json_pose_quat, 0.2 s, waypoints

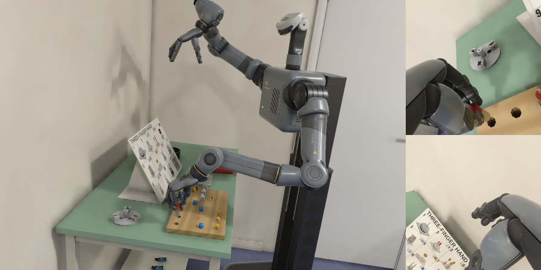R 500 -72 587, 0 0 -100, 100 0 0, 96, tips 17 -13 122, 29 106 123, 6 107 125, -18 107 121. L 542 269 93, 0 0 -100, -100 9 0, 7, tips 16 -36 123, 25 -59 124, 6 -59 124, -13 -42 57. Base. Camera 692 1313 679, -20 -94 -29, -98 18 8
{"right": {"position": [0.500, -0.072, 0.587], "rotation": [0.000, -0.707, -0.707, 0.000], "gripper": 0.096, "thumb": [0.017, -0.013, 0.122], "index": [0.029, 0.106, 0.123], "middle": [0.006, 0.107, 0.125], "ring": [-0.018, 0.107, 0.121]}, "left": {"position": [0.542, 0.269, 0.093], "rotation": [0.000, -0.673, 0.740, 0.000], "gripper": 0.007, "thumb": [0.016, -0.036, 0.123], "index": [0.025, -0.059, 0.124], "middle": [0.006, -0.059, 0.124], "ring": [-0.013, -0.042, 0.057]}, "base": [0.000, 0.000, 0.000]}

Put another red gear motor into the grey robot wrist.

{"left": {"position": [0.536, 0.250, 0.133], "rotation": [-0.002, -0.630, 0.777, -0.003], "gripper": 0.000, "thumb": [0.019, -0.051, 0.118], "index": [0.024, -0.051, 0.122], "middle": [0.006, -0.052, 0.121], "ring": [-0.013, -0.041, 0.057]}}
